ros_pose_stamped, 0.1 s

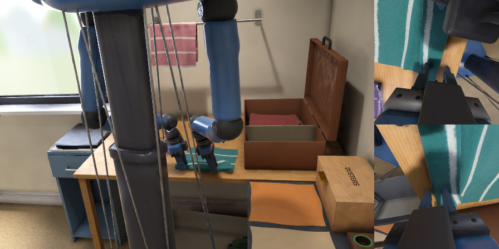R 296 -106 784, 9 -24 -97, 98 21 4, 29. L 273 32 786, 8 -18 -98, -98 -21 -4, 37. Base. Camera -895 -507 1516, 85 37 -38, 37 -93 -8
right_pose: {position: {x: 0.2964, y: -0.1058, z: 0.7842}, orientation: {x: 0.625, y: 0.770, z: -0.066, w: 0.113}}
right_gripper: {position: 0.0292}
left_pose: {position: {x: 0.2727, y: 0.0321, z: 0.7859}, orientation: {x: 0.774, y: -0.625, z: 0.087, w: 0.048}}
left_gripper: {position: 0.0373}
base: {forward: 0.0000, left: 0.0000, turn_left: 0.000}

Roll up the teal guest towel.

right_pose: {position: {x: 0.2964, y: -0.1059, z: 0.7846}, orientation: {x: 0.625, y: 0.770, z: -0.066, w: 0.113}}
left_pose: {position: {x: 0.2726, y: 0.0321, z: 0.7867}, orientation: {x: 0.774, y: -0.625, z: 0.087, w: 0.048}}
left_gripper: {position: 0.0344}
base: {forward: 0.0000, left: -0.0001, turn_left: 0.000}
